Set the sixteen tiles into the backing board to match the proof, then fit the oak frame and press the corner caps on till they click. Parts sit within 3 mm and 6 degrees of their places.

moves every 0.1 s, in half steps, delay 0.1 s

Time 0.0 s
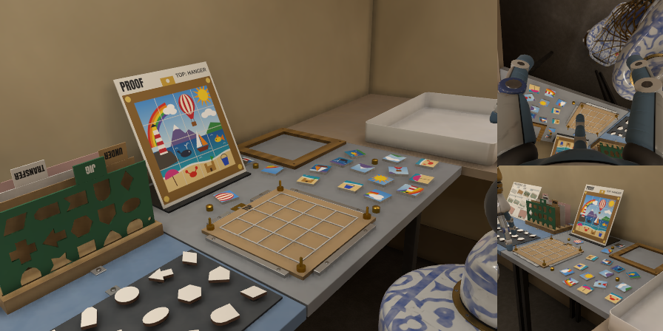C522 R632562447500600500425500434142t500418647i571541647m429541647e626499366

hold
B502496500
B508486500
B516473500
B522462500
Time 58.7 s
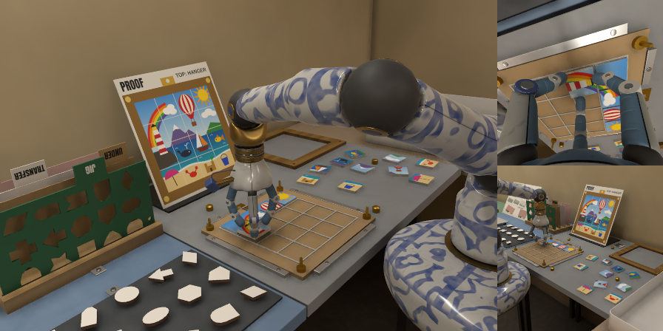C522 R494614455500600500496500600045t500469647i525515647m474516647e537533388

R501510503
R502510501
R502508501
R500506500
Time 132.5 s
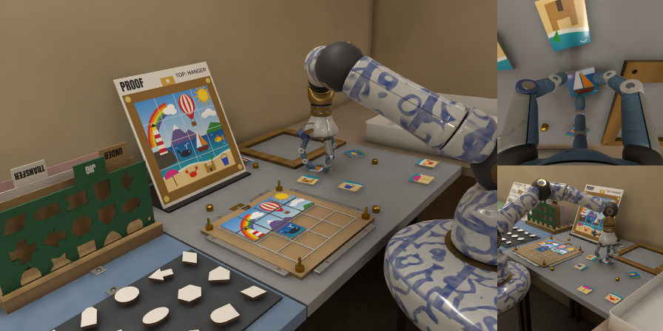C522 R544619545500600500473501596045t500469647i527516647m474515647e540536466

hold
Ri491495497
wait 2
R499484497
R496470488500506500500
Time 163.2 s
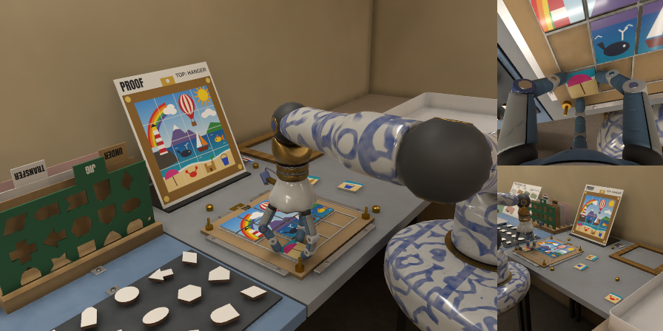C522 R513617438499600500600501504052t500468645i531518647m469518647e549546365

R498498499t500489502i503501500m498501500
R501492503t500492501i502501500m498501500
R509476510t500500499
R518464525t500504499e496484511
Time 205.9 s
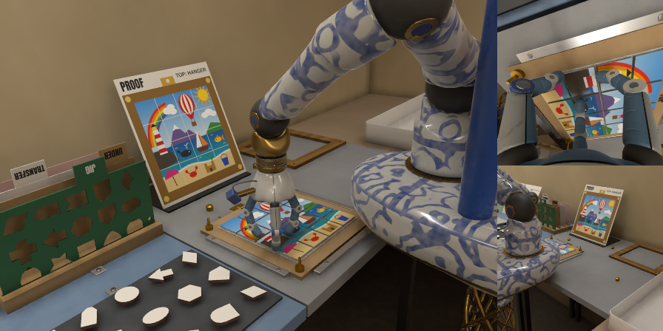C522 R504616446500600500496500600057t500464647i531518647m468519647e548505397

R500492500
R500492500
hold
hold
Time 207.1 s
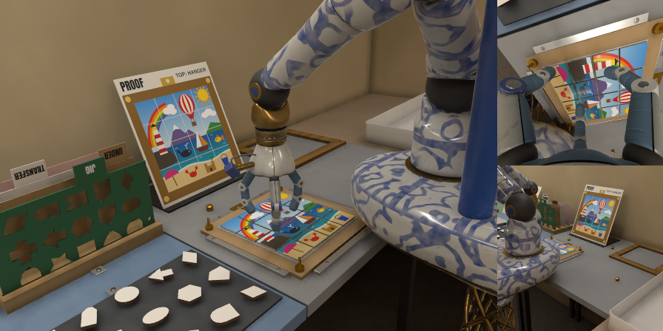C522 R504603446499600500496500600083t500450647i543525647m457525647e554494401

hold
hold
hold
Re499492508
Re499478523
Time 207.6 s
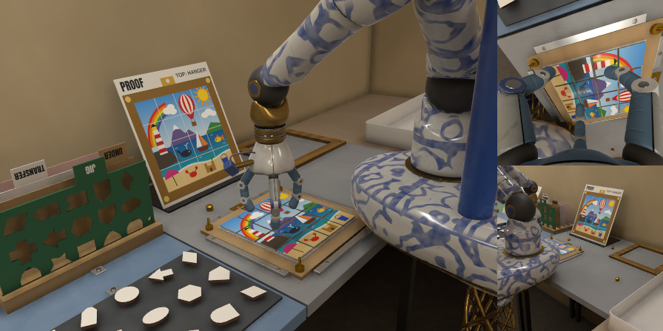C522 R504602446500600500496500600083t500450647i543525647m457525647e555493402

Re497472533
hold
hold
hold
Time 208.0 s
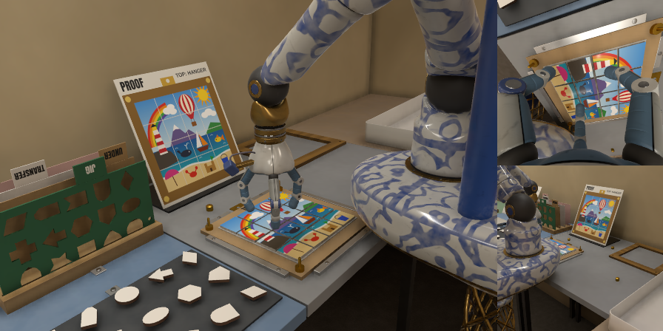C522 R504602446500600500496500600083t500450647i543525647m457525647e554488407

B499500500
B490498500
B475495500
B463494500
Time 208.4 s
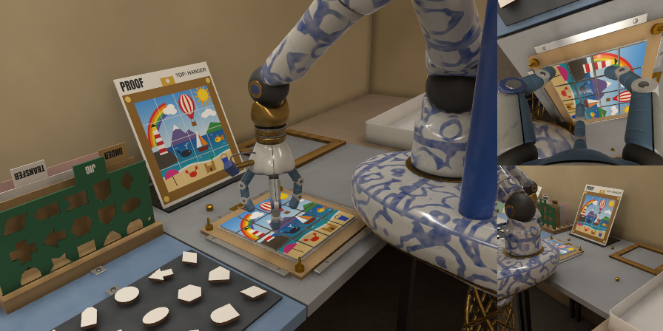C522 R505602446500600500496500600083t500450647i543525647m457525647e556488406

B461494500
B470495499
B485497500
hold
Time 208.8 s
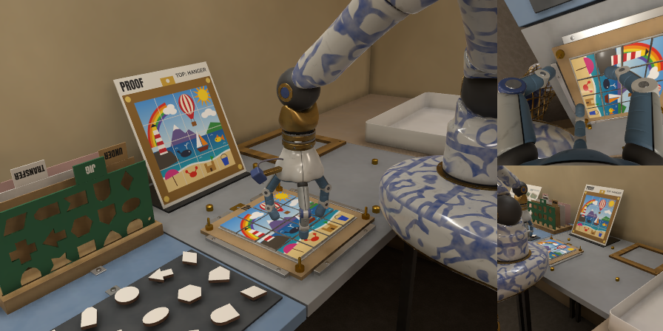C522 R517602435500600500496500600083t500450647i543525647m457525647e567488397

hold
hold
hold
hold
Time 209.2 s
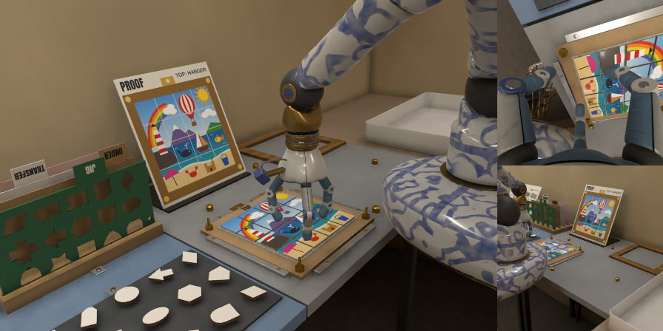C522 R518602435500600500496500600083t500450647i543525647m457525647e568488396

hold
hold
R501500518500490500500
R503502542500478500500
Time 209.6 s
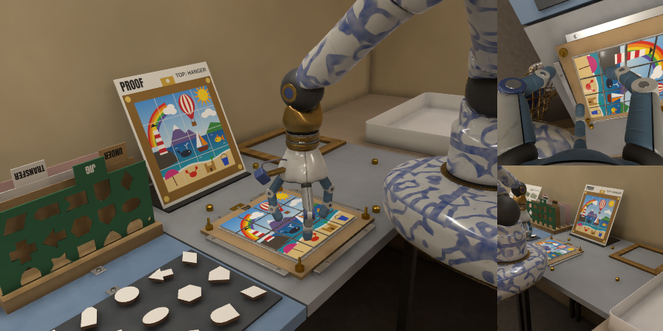C522 R518602435500600500496500600083t500450647i543525647m457525647e568488396

R504502577498456499500
R505502605498436499500
R507504621496420500500e448482598
R506504623496412500500e450488603
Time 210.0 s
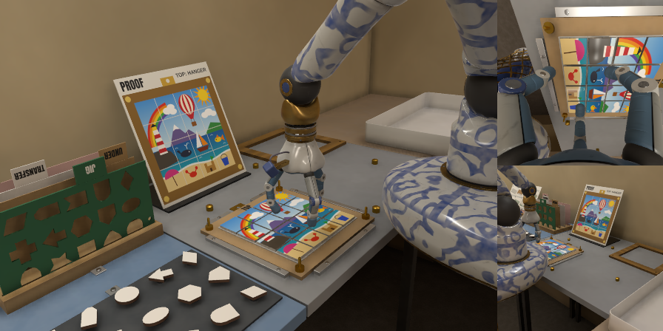C522 R518603450500600499465501594083t500450647i543525647m457525647e561485408

R508504620497408501500e458490604
R507502617499406504500e467494603
R506504613499404504500e474500602
R505504610497404503500e479506599
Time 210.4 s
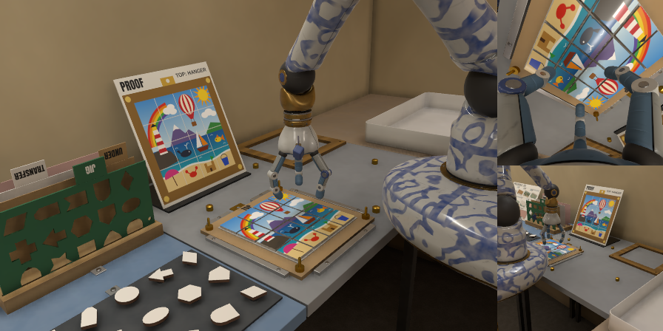C522 R520604476500600496414502551083t500450647i543525647m457525647e552483431

R505504610496406505500e486510598
R506504608498406506500e492514596
R506506608497406507500e496518595
R505506610497406507500e498522596
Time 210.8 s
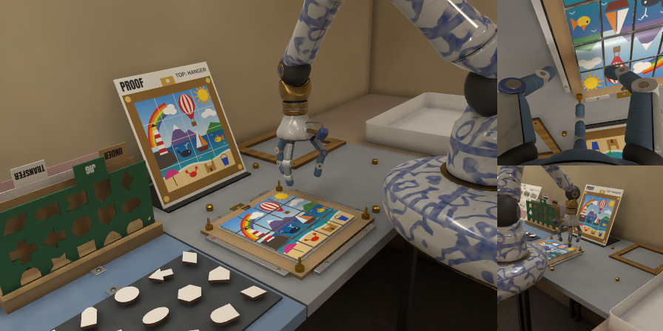C522 R521605500500600493402499482083t500450647i543525647m457525647e548485453

R506506613497406507500e504526597
R506508614496406509500e509532596
R506510619498408510500e512540598
R506512623498412510500e517548597
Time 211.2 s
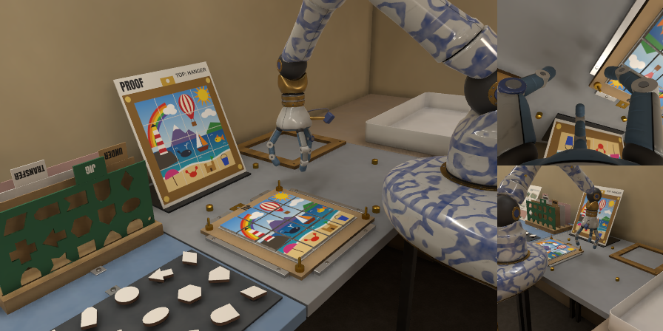C522 R523606524501599490437493423083t500450647i543525647m457525647e549491474

R508514615498422510500e517554591
R506516602499438508500
R504518571500458506500
R501520541500476504500
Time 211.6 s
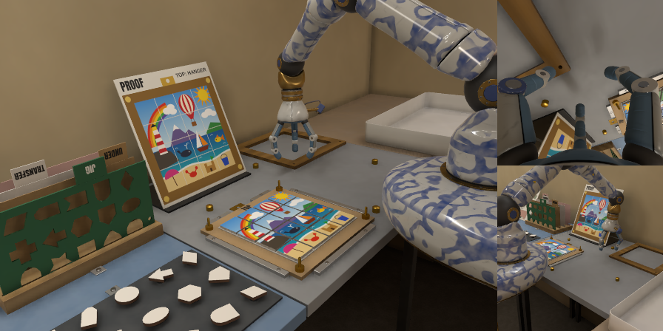C522 R525609549501599488490488401083t500450647i543525647m457525647e552503494

R500518517
R499514504
R498508499
hold
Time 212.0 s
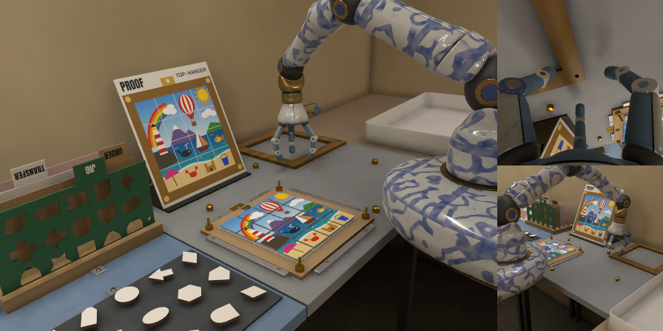C522 R525613554501599488501488401083t500450647i543525647m457525647e553508499

R500502500
hold
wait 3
R501500498
hold
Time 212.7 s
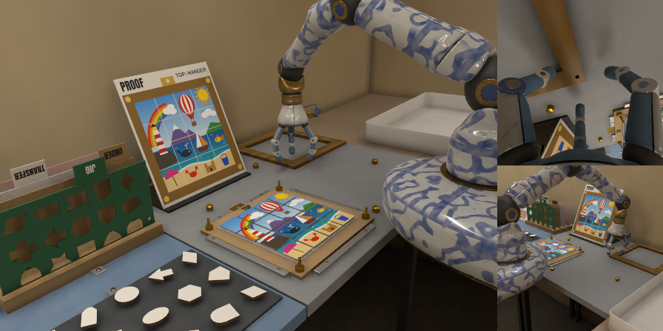C522 R525614554500599488501488401083t500450647i543525647m457525647e553508499

R499500497
hold
hold
hold
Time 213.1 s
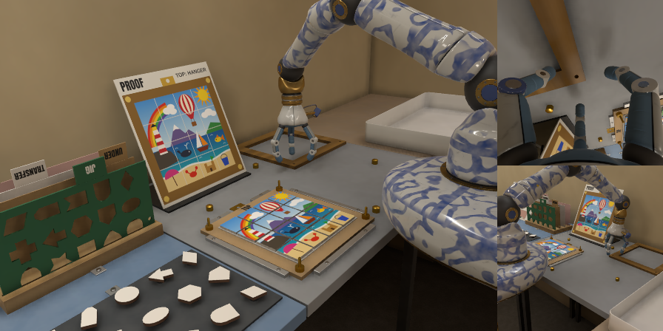C522 R525614554500599488501488401083t500450647i543525647m457525647e553508499

R503510499
R503522499
R503524499
R501520498
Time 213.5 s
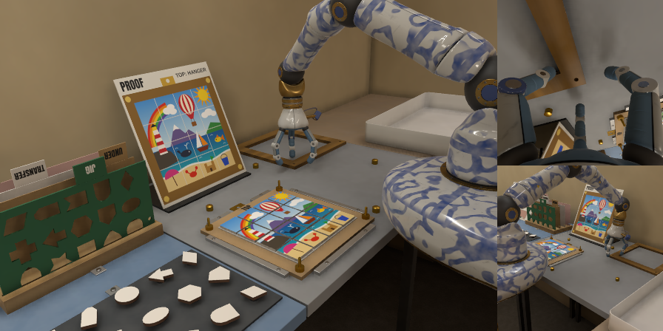C522 R525617554500599488501488401083t500450647i543525647m457525647e553509499

R500516500
R500514500
R500510500
R501508498
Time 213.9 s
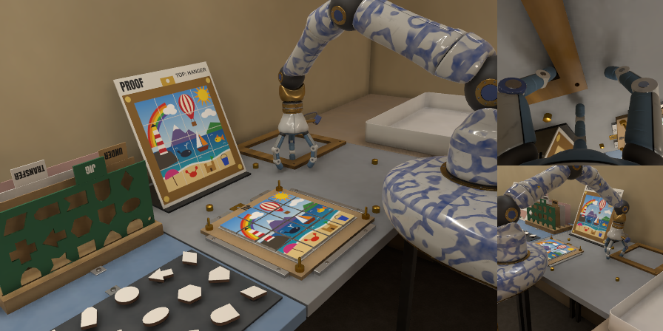C522 R525620554500599489501489401083t500451646i543525647m457525647e552511500

R501508498
R501508498497498501500t500498501
hold
hold
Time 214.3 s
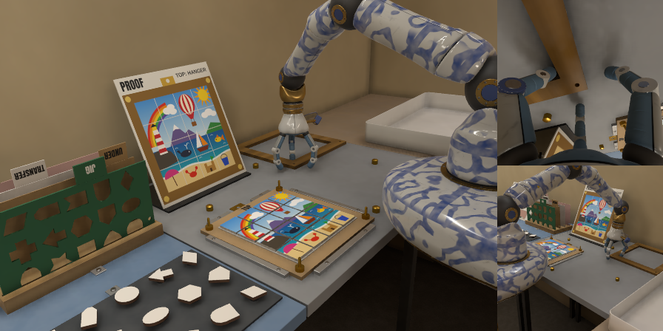C522 R525620554500599490502490401082t500451646i543525647m457525647e552511500

R499508497496500499500t500502501i498499500m502499500
Rt500505500i496497500m504498500
hold
Rt500505500i496498500m504497500
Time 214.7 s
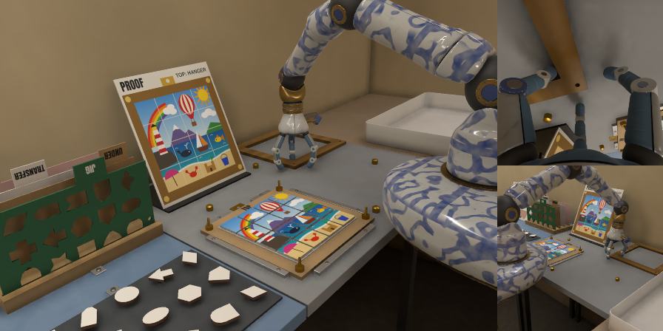C522 R525620554500600490501490401079t500452647i541523647m459524647e552511500

Rt500505500i496498500m504497500
Ri495498500m504497500
Ri496498500m504498500
Rt500505500i496497500m505498500
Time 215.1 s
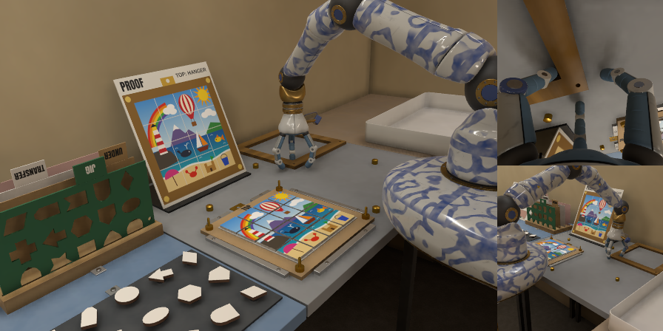C522 R525620554500600490501490400071t500453646i536521647m463521647e552511500

Ri496497500m505498500
Ri495497500m504498500
Rt500500501i495498500m504497500
Rt500500501i495498500m504497500
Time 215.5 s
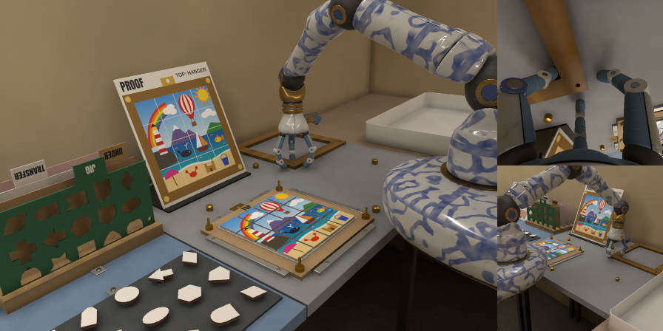C522 R525620554500600490502490401064t500453646i532518647m468519647e552511500

Ri495497500m504497500
Ri495497500m505498500
Ri495497500m505498500
Ri495497500m505498500
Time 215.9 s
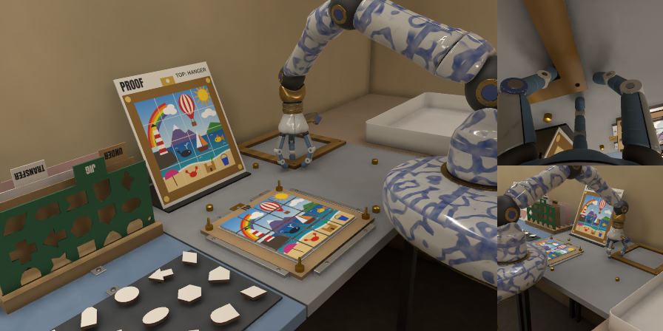C522 R525620554500600490502490401056t500453647i526515647m473516647e552511500

Ri495497500m504497500
Ri495497500m504497500
Ri495497500m504497500
Ri495497500m504497500
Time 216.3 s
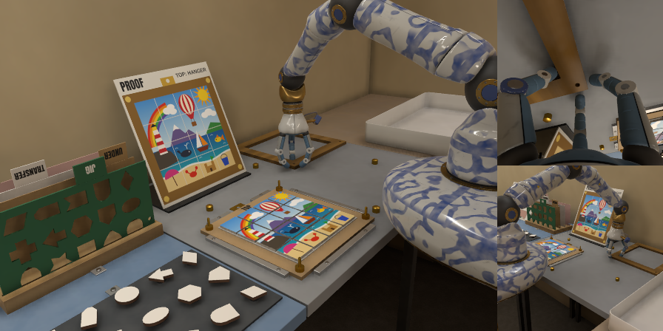C522 R525620554500600490501490400048t500453647i520512647m478513647e552511500

Ri495497500m505498500
Ri495497500m505498500
Ri495497500m505498500
Ri499500500m505497500
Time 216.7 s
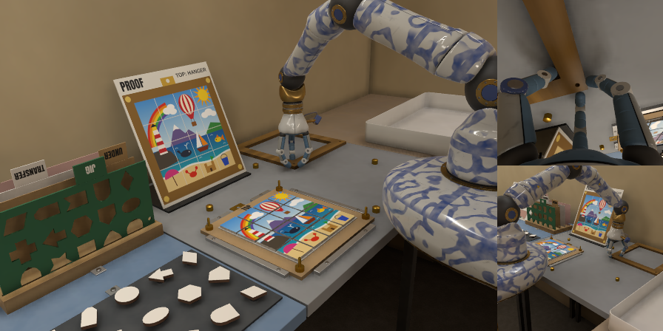C522 R525620554500600490502490401041t500452647i516509647m483510647e552511500

Rt500501500i498498499m502499499
Rt500510498i488493493m511493494
Rt500523495i475485483m523486484
Rt500531491i468482474m530482476
Rt500526493i476485481m522487483
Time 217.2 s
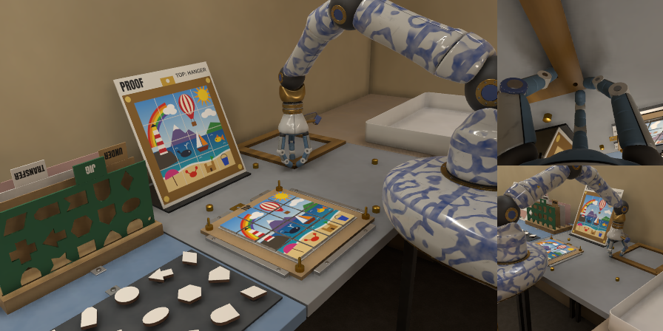C522 R525620554500599490502490401031t500454646i510506645m489507644e552511500

Ri475485481m523486482
Rt500526493i475485480m524486481
R501508498t500527493i474484479m525485481
Rt500528492i473484478m525485479
Rt500529492i472483477m526484479
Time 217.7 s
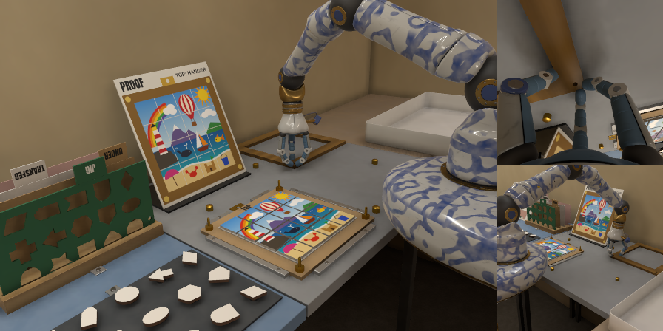C522 R525620554500599488502488401030t500456646i510507644m490507644e552511500

R501506498t500530491i472483476m527484477
R501502498i471482475m528483477
R501496498t500531490i470482474m528483475
R501490498t500532490i470481473m529482475
R501482498t500532489i469480471m530481473
R500478500
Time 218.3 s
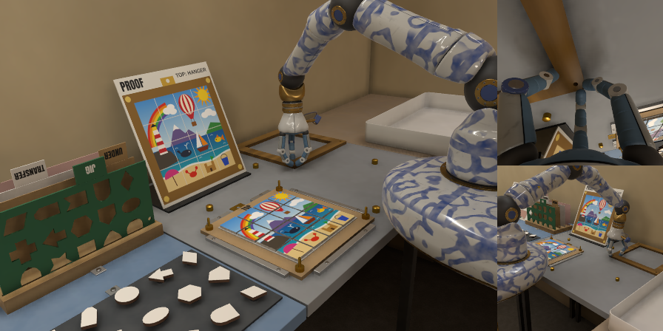C522 R525619554500599488502488401029t500456646i509507645m490507644e553511500

R500476500
R500476500
R500482500e496490490
R499486502504500500500
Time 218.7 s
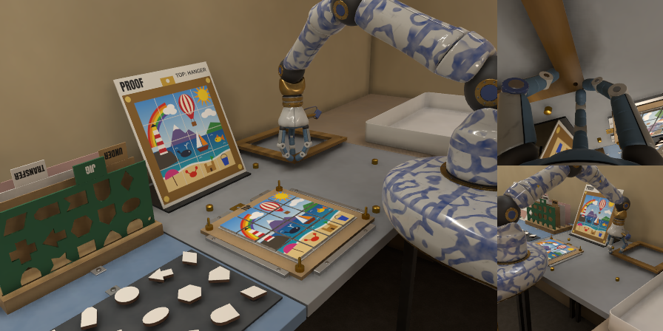C522 R525614553500599487502487401029t500456646i509507645m489507644e554508499

hold
R500494500
hold
hold
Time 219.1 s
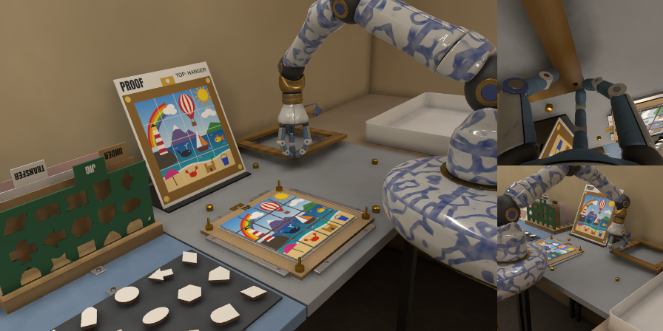C522 R525613554500599488502488401029t500456646i509507645m489507644e553507498

hold
R500494500
R501486498
R506478491
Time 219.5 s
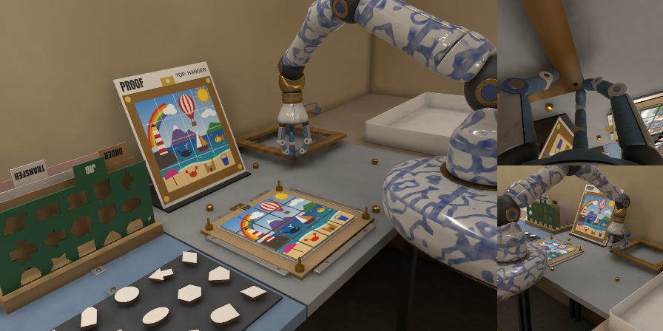C522 R525612553500599488502488401029t500456646i509507645m489507644e553507498

R511474483
R518474466
R525478450
R530482437
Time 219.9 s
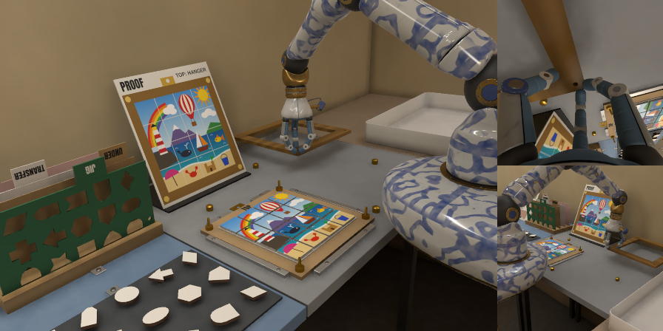C522 R528607548500599488502488401029t500456646i509507645m489507644e555501495

R533488429e527444466
R533492423e528448464
R530494421e527452466
R524494419503500499500e528456468
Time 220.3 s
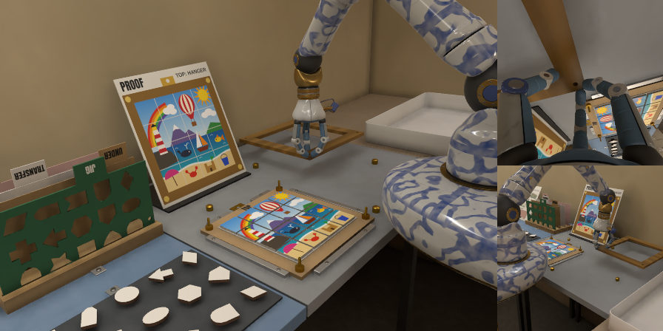C522 R535605532500599488502488401029t500456646i509507645m489507644e560489487

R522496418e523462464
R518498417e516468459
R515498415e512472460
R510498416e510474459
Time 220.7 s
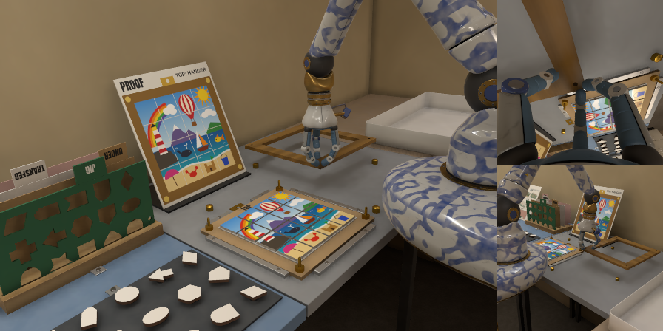C522 R539605514500599488502488401029t500456646i509507645m489507644e565480479

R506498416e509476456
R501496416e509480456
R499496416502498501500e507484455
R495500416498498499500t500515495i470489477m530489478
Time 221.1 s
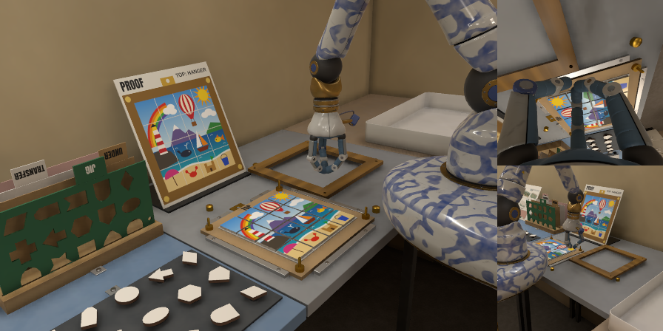C522 R540605496500599489502489401007t500482638i504493638m494494638e568475470

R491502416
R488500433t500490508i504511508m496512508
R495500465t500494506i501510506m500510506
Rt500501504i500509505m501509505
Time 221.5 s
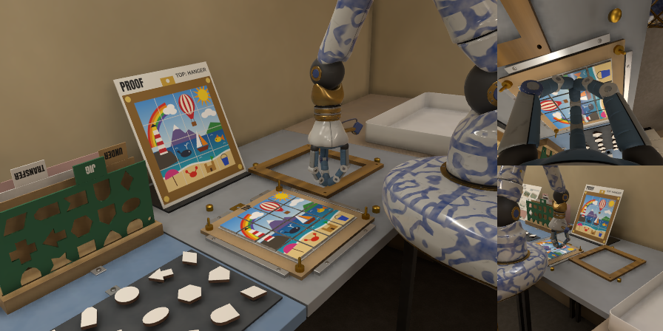C522 R538605480501599489502489401007t500479643i505496643m493497643e568472462

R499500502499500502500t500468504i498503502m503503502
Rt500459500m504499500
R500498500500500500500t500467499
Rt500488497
